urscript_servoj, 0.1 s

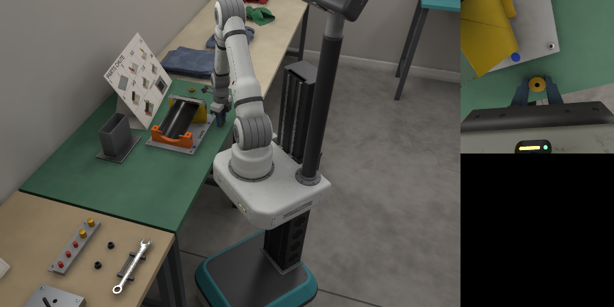R joints 106 40 122 0 18 -45, -63 -418 16, 0 0 -100, -88 -48 0, 29. Torso joints 577. Base. Camera 688 864 1134, -40 -64 -66, -85 53 0
servoj([1.8578, 0.6975, 2.1300, 0.0008, 0.3179, -0.7895])
rq_move(188)
set_torso([0.577])
set_base([0.000, 0.000, 0.0000])

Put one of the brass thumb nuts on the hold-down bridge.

servoj([1.8581, 0.6778, 2.1345, 0.0009, 0.3325, -0.7899])
rq_move(255)
set_base([0.000, 0.000, 0.0001])
